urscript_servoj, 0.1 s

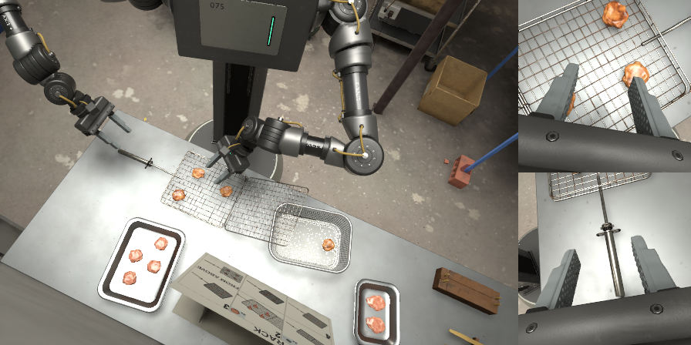R joints 71 89 -106 129 -27 8 -131, 336 -328 127, 22 67 -71, 95 -31 0, 53. L joints 67 18 -100 123 -45 -51 -70, 398 -36 86, 34 -54 -77, -85 -53 0, 52. Torso joints 781. Base. Camera 876 32 1137, -43 6 -90, -8 99 11
servoj([1.2464, 1.5457, -1.8451, 2.2501, -0.4794, 0.1350, -2.2888]) # right
rq_move(132) # right
servoj([1.1751, 0.3184, -1.7480, 2.1457, -0.7832, -0.8932, -1.2292]) # left
rq_move(135) # left
set_torso([0.781])
set_base([0.000, 0.000, 0.0000])

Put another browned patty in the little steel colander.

servoj([1.0518, 0.2239, -1.7594, 2.0775, -0.6210, -1.0218, -1.3857]) # left
set_base([0.000, 0.000, -0.0003])
